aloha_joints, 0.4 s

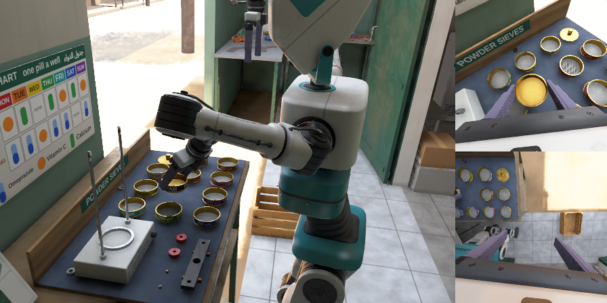R joints 165 53 -137 81 125 -115 18, 373 -415 1279, 0 0 -100, 0 -100 0, 128. L joints 115 34 -125 128 54 -54 89, 474 89 964, 54 -19 -82, -33 -94 0, 82. Torso joints 390. Base. Camera -41 1078 1596, 29 -86 -43, -94 -33 3
[2.004, 0.594, -2.182, 2.228, 0.947, -0.943, 1.553, 0.64, 2.881, 0.933, -2.388, 1.419, 2.180, -2.011, 0.317, 1.00, 0.390, 0.000, 0.000, 0.000]

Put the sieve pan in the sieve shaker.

[2.002, 1.003, -2.177, 2.350, 0.953, -0.971, 1.273, 0.56, 2.882, 0.930, -2.387, 1.414, 2.180, -2.014, 0.315, 1.00, 0.388, 0.000, 0.000, 0.000]
